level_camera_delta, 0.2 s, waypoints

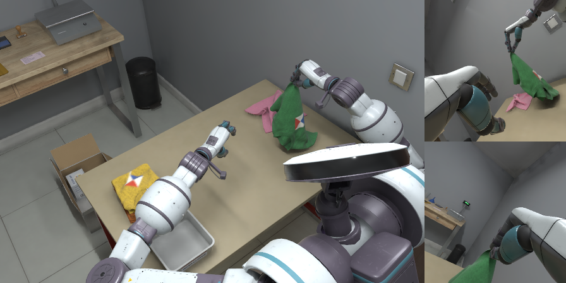R 276 929 1266, -36 71 60, -37 -70 61, 0, tips 20 46 154, 27 63 155, 6 59 154. L 4 1076 1081, 29 75 60, -32 66 -68, 56, tips 21 -20 153, 30 -96 155, 6 -96 155. Base. Camera 1307, -4 70 71, 100 5 0

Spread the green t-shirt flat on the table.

R449427489511499507500t505531488i502479492m501493496 L484490488499500500501t500500500i500500500m500500500 B500500500
